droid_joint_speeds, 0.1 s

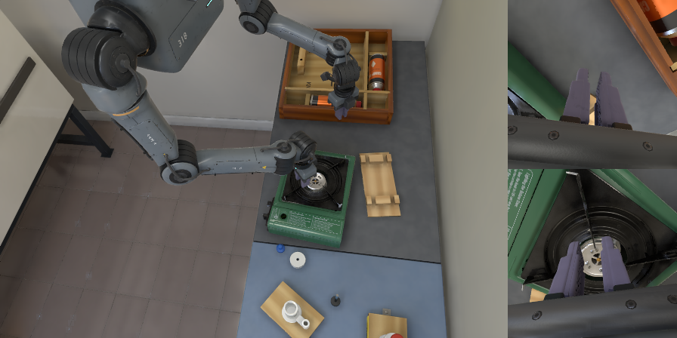R joints 6 4 -39 75 -28 -75 12, 345 -26 137, 0 0 -100, -80 59 0, 24. L joints -2 13 -2 80 -48 -72 13, 381 273 147, 0 0 -100, 59 81 0, 12. Torso joints 756. Base. Camera 576 -583 1262, -31 41 -86, 90 41 -13

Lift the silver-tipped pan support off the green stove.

[0.06, 0.00, -0.09, -0.16, 0.07, 0.13, 0.00, 0.75, 0.00, 0.00, 0.00, 0.00, 0.00, 0.00, 0.00, 0.87, 0.000, 0.000, 0.000, 0.00]
